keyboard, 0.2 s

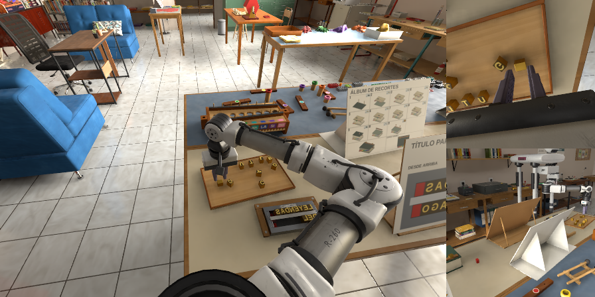R -12 545 431, 0 100 1, -97 0 -25, 24. Base. Head -8 43. Camera 602, 0 69 73, 100 0 0

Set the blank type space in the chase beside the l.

> f8
